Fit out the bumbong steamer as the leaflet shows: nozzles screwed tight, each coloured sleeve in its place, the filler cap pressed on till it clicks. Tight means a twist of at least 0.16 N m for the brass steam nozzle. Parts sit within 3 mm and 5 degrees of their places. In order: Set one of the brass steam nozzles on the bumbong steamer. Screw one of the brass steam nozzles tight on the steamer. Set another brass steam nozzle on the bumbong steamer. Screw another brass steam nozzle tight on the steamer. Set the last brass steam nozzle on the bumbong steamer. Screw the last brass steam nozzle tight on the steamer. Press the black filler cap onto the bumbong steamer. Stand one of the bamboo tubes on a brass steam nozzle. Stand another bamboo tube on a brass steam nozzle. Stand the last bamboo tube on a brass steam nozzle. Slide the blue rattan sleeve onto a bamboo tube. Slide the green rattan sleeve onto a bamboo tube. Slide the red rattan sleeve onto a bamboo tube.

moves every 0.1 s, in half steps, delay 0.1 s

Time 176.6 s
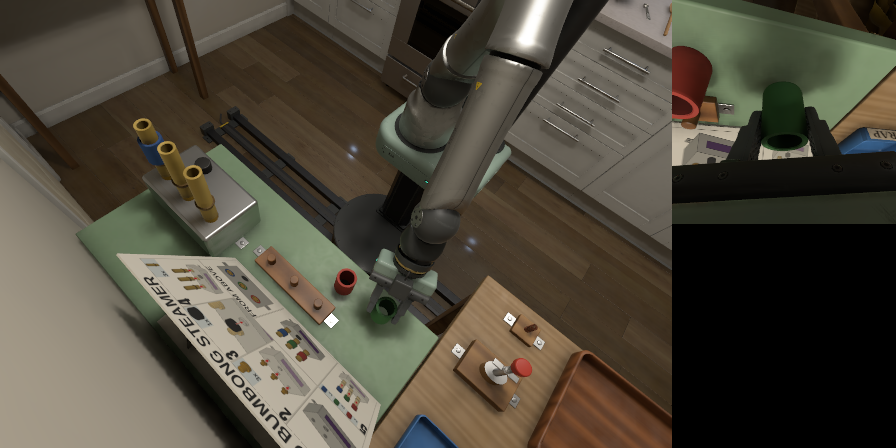C560 R543662293479587456590501457042e574542377

R435406534501510498500
R415406546500512500500
R404406553500514500500
R399406556500516500500
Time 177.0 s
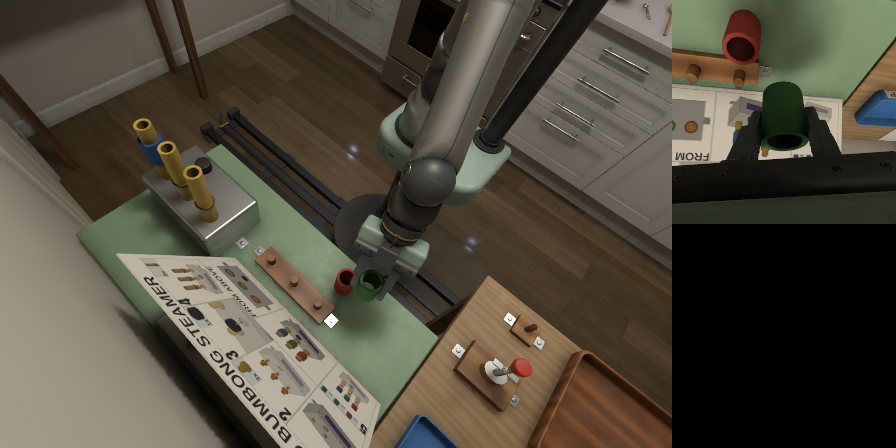C560 R530644300476587458587500451042e570536391

R397408558500516500500
R396406557500516500500
R396408556500516500500
R396416556500516500500
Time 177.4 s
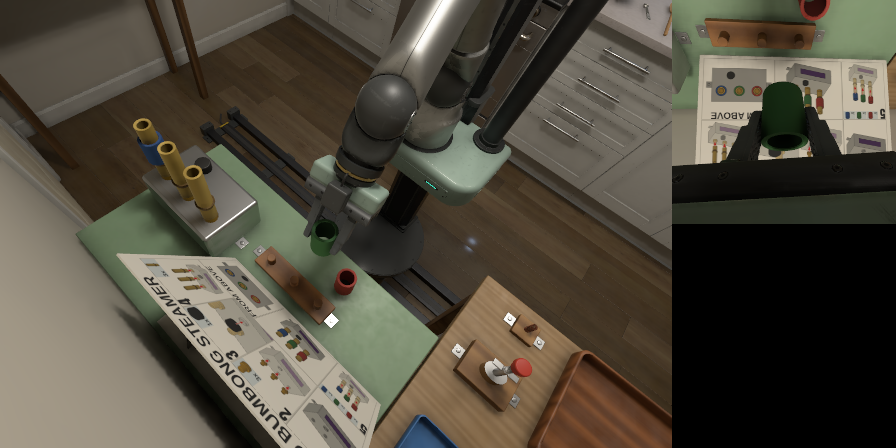C560 R507622312471587461581500441042e570533403

R397436555502518501500
R396460557502518501500
R396480557499516502500
R397492558499516502500
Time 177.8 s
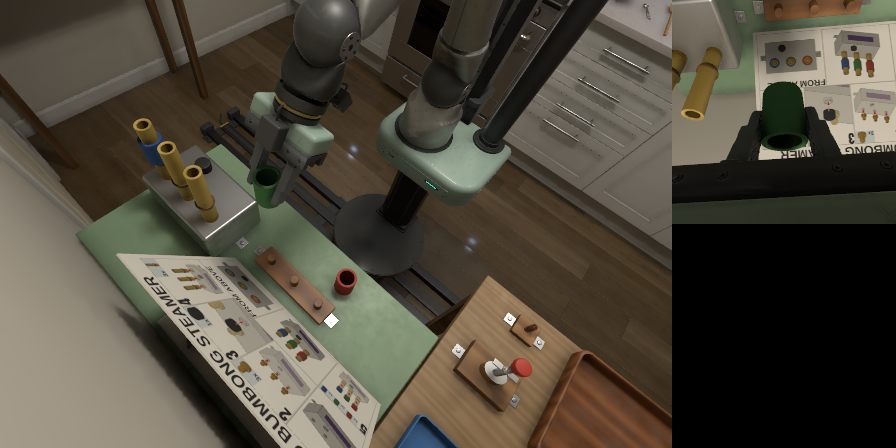C560 R485608325467588465573500431042e568533406

R397500558500516500500
R397502558500516500500
R397500558500516503500
R403500554500516503500
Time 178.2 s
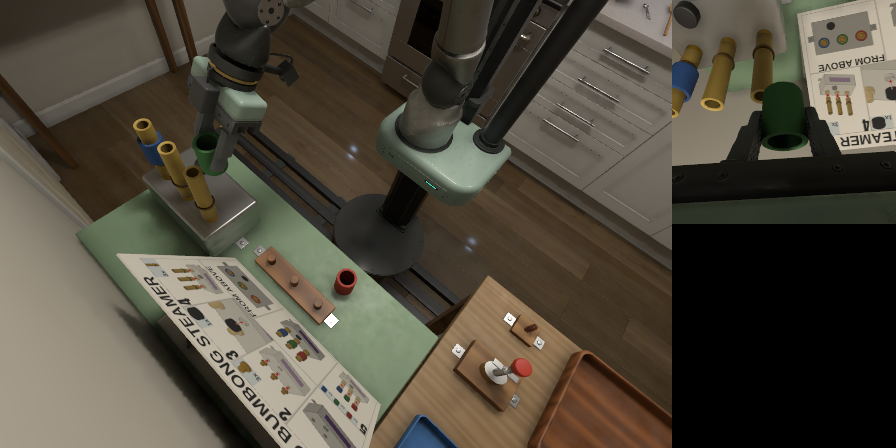C560 R462607338463588469564500423042e558536403

R418500546500514500500
R434500536500510500500
R458500522500506500500
R480500512500504500500
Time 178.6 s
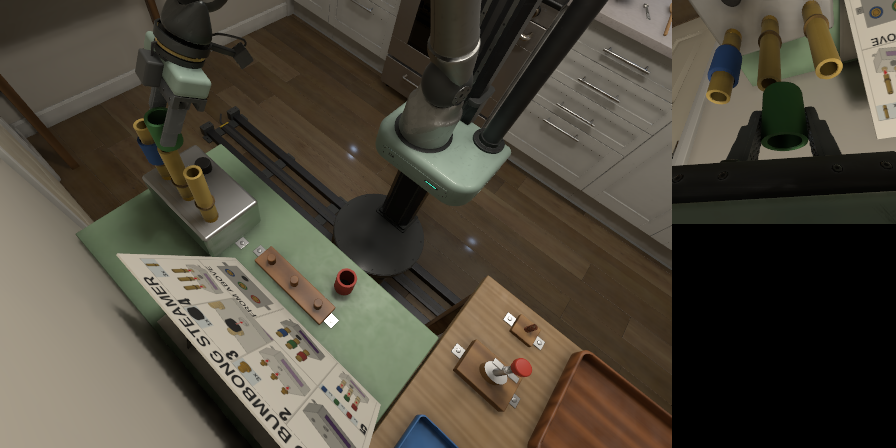C560 R443607348460587473556500417042e548540401

hold
hold
hold
R500502500
R500508500
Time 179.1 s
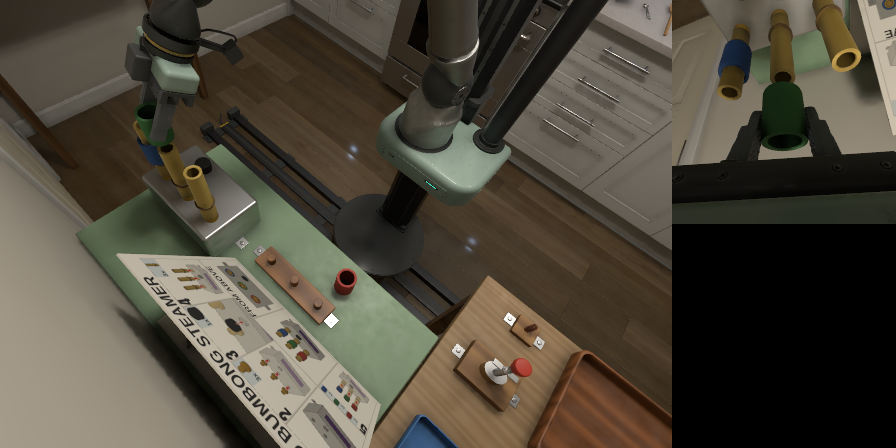C560 R441607350459587474555500416042e546540401

R500518500499500502500
R501526498
R501530498
R500528500
